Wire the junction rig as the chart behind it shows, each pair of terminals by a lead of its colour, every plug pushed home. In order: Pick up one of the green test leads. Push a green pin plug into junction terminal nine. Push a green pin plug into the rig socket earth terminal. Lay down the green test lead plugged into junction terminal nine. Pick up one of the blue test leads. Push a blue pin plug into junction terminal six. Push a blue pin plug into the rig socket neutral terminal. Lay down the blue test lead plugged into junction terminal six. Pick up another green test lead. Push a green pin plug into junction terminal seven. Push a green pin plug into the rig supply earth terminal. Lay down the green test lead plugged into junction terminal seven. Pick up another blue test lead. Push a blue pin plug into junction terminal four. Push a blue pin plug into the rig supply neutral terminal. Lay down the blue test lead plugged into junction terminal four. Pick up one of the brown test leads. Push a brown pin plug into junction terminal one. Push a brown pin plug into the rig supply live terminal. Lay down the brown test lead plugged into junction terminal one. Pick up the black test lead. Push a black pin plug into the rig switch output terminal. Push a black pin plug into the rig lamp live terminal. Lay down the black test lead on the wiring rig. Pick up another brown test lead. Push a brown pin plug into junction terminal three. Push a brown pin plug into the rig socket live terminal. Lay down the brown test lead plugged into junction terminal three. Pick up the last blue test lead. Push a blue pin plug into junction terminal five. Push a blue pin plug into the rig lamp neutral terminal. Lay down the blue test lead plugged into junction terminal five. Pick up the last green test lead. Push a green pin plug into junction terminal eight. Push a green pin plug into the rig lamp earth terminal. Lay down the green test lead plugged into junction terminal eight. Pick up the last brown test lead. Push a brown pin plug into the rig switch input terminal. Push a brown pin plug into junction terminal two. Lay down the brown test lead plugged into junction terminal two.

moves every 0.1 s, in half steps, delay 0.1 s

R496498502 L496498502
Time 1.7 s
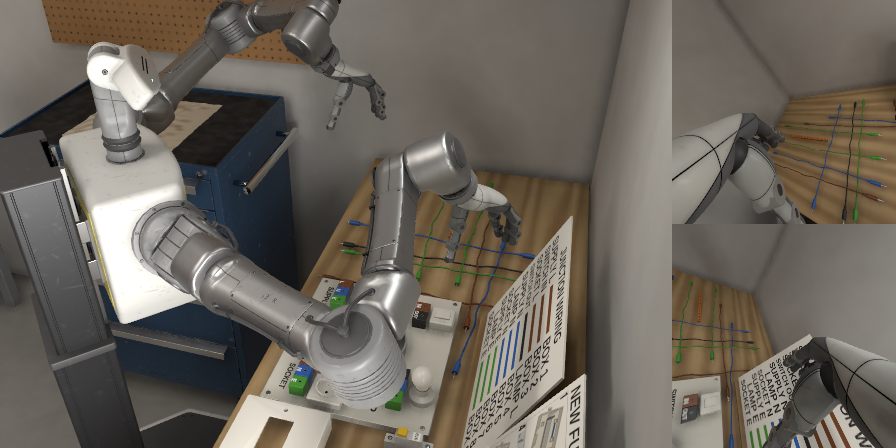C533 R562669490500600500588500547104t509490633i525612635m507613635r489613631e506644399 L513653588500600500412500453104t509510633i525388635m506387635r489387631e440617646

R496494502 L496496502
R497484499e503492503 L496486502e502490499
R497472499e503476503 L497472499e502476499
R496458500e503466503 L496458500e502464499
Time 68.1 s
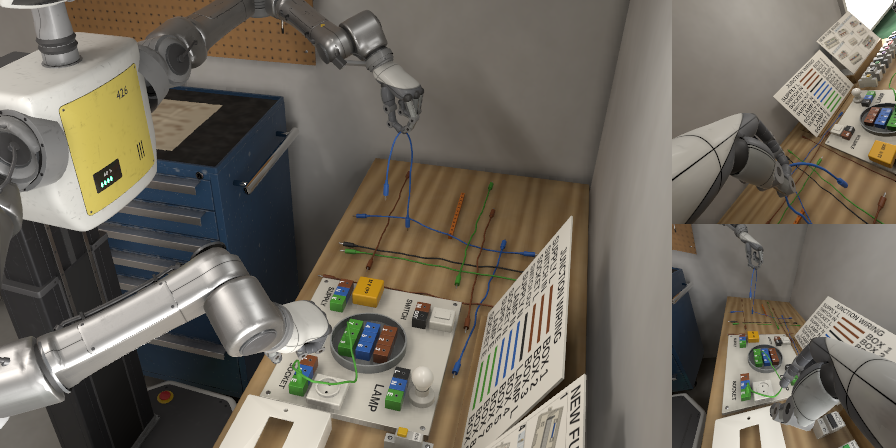C533 R485678440478593529580500559014t515529634i517572636m507547581r489543571e392642387 L538653584509599489432514572000t519455623i519442624m507452568r489454560e454601671

R568510567 L486388467494528496500t502483492
R569510566e581518537 L482394453494528496500t502483492
R569510566e580514540 L479402441494528496500t502483492
R571510565e580512544 L476416428495530498500t502483492
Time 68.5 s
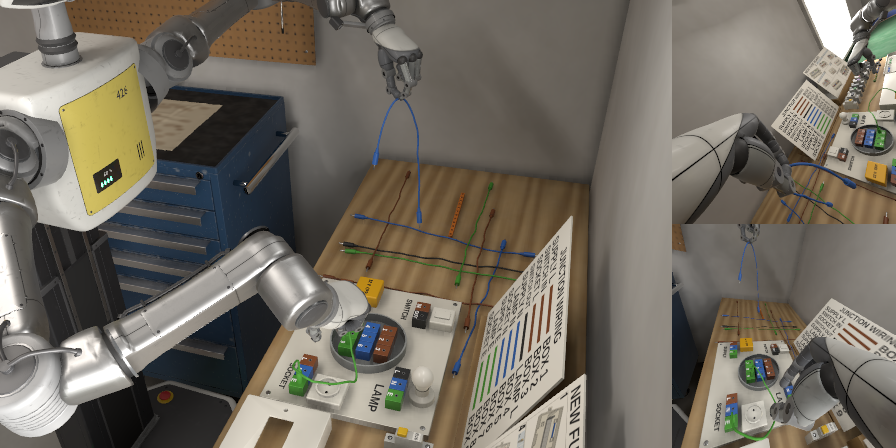C533 R500680454478593529580500560014t515529634i517572636m507547581r489543571e409646394 L534631574509598484448519583000t519454623i519442624m507452568r489454560e459600668

R569512566 L472430414493530499500t502483492
R569510564 L469446402493530499500t502483492
R569510564 L467460397493528499500t502483492e581536440
R567510561 L465472391493526499500t502483492
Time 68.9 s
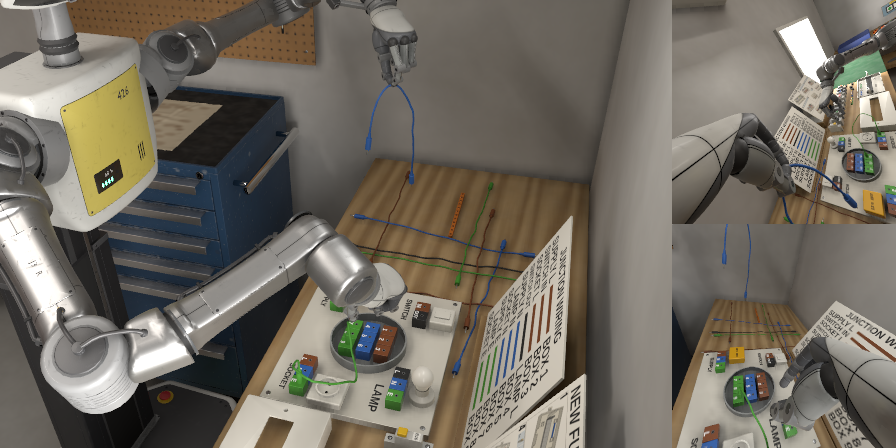C533 R515683467478593529580501560014t515529634i517572636m507547581r489543571e425648405 L529620555506597478467523592000t519454623i519441624m507452568r489454560e475609658

R562510558 L462482390493524499500t502483492
R545506544 L462490390493524499500t502483492
R529502527 L464492389493524499500t502483492
R511500511 L463492388493524499500t502483492
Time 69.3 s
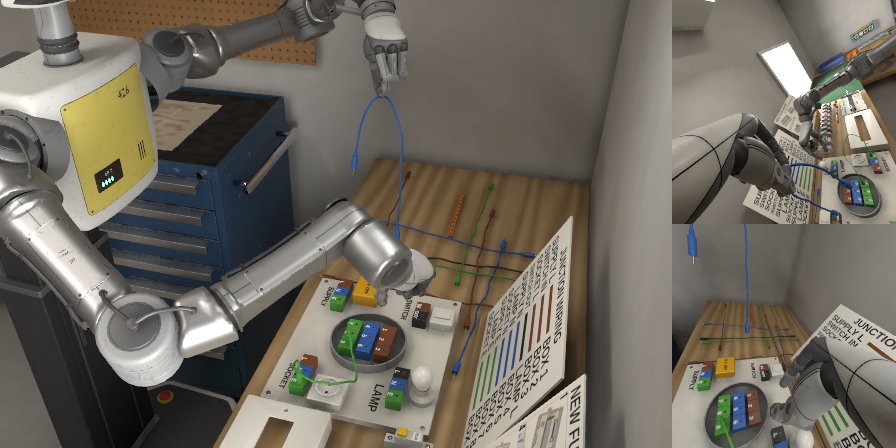C533 R525685477478593528580501560014t515529634i517572636m507547581r489543571e435648414 L522617532503596473483527595000t519454623i519441625m507452568r489454560e489614643

R501500502 L463492388493522499500t502483492
L463492388493522499500t502483492
L465492391492522497500t502483492
L468492399493522499500t502483492
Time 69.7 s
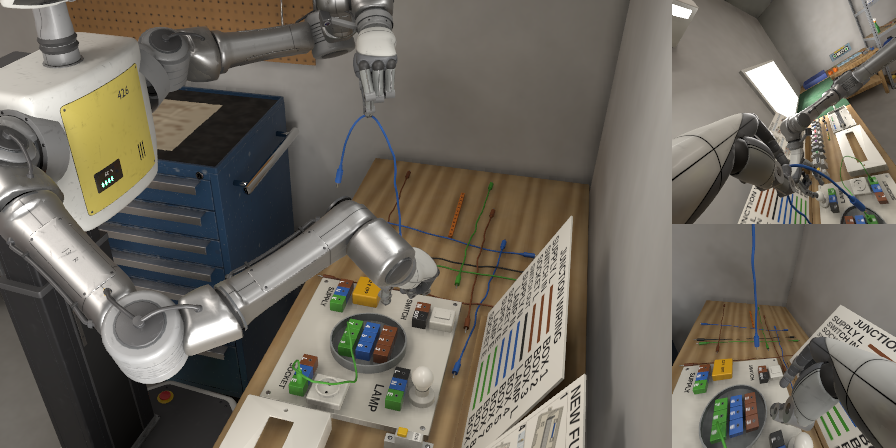C533 R526685477479594529581500559014t515529634i517572636m507547581r489543571e436648415 L515616509499595470500530595000t519454623i519441625m507452568r489454560e500618623

L470492409493520499500t502483492
L473494422495516498500t502483492
L479496440495512498500t502483492
L485496461496508500500t502483492e510500461
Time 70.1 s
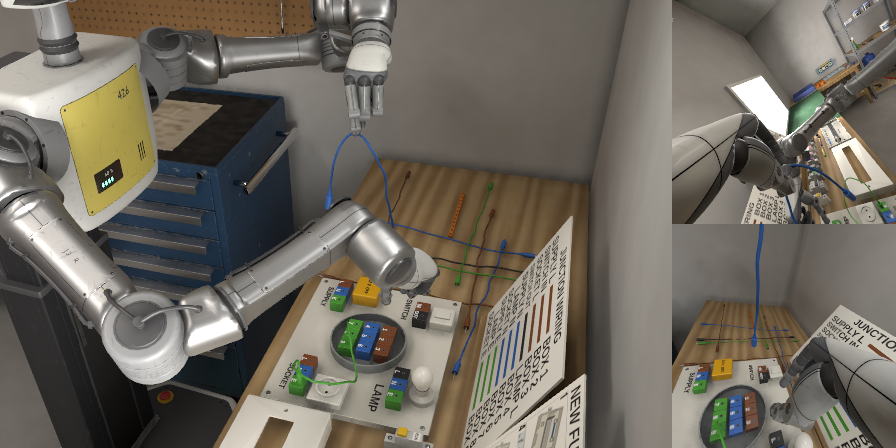C533 R526685477479594529581500559014t515529634i517572636m507547581r489543571e435648415 L509615492496594467512533594000t519454623i519441625m507452568r489454560e505619607

L491496478t502483492
L494496492t502483492
Lt502483492
Lt502483492
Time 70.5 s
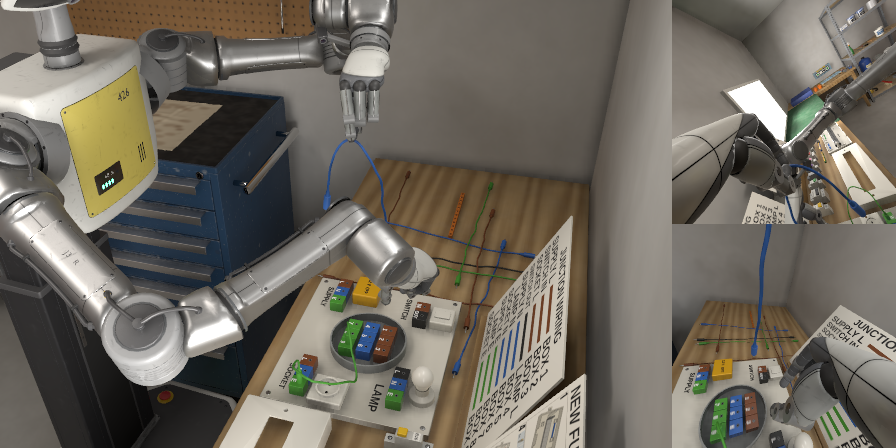C533 R526685477479594529581500559014t515529634i517572636m507547581r489543571e435648414 L508615489495594466513534593000t519454623i519441625m507452568r489454560e506618605

R498498501 Lt502483492
Lt502483492
Lt502483492
Lt502483492
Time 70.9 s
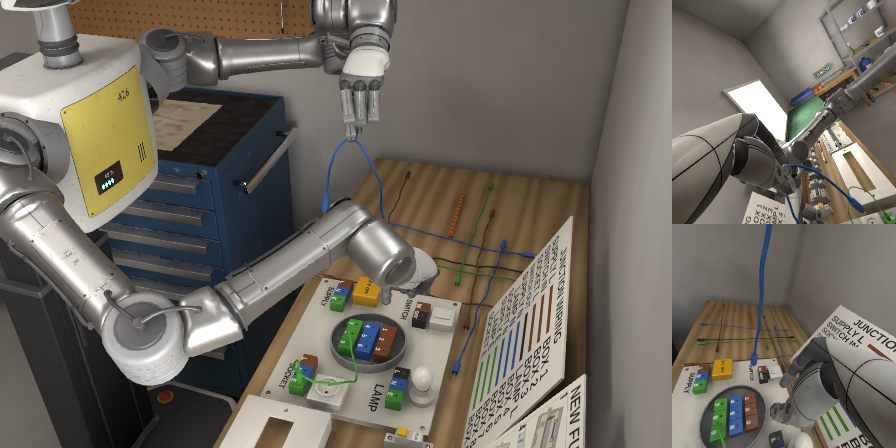C533 R526685477479594529581500559014t515529634i517572636m507547581r489543571e436648414 L509615489495594466513535593000t519454623i519441625m507452568r489454560e506618605

R497496499 Lt502483492
Lt502483492
Lt502483492
Lt502483492
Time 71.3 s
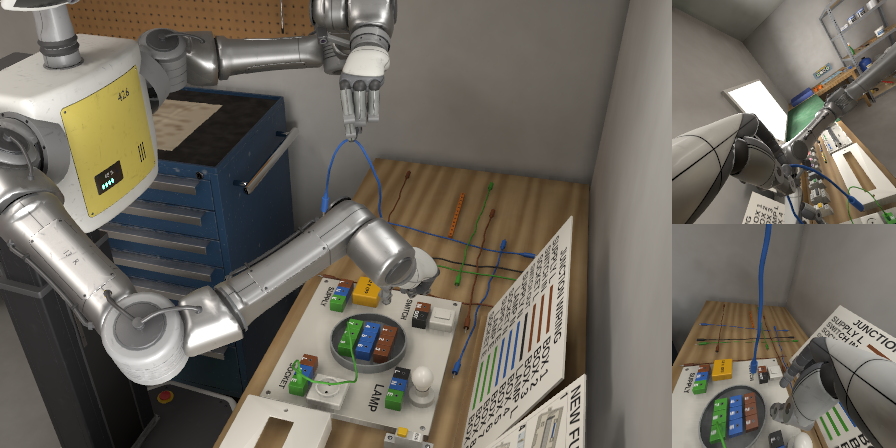C533 R526684477479594529581500559014t515529634i517572636m507547581r489543571e436648414 L509615489495594466513535593000t519454623i519441625m507452568r489454560e506618605

Lt502483492
Lt502483492
Lt502483492
Lt502483492
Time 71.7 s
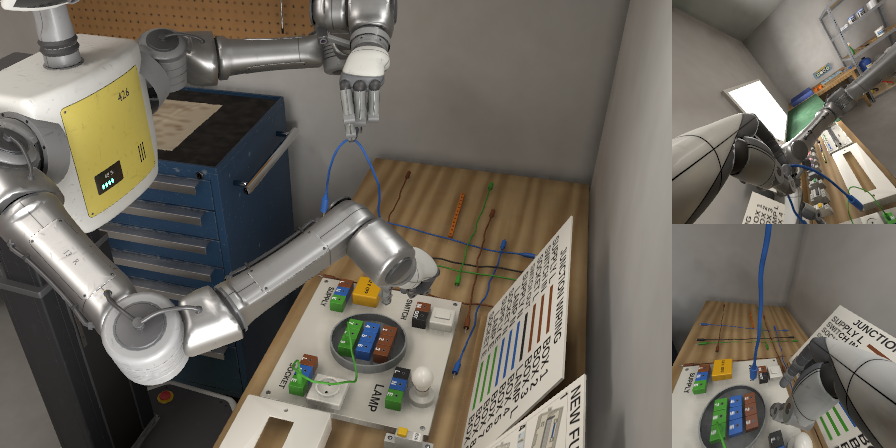C533 R526685477479594529581500559014t515529634i517572636m507547581r489543571e436648414 L509615489495594466513535593000t519454623i519441625m507452568r489454560e506618605

Lt502483492
L496498502500502500500t502483492
Lt502483492
Lt502483492
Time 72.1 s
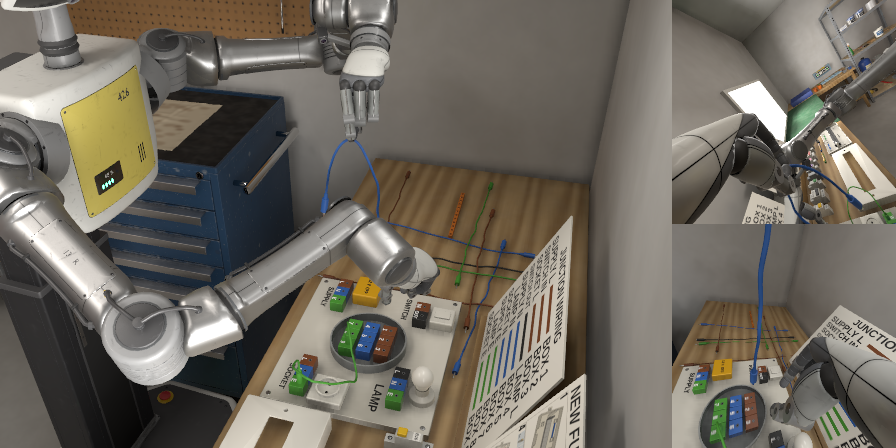C533 R526685477479594529581500559014t515529634i517572636m507547581r489543571e436648414 L508615489495594466514535593000t519454623i519441625m507452568r489454560e506618605

Lt502483492
Lt502483492
Lt502483492
Lt502483492
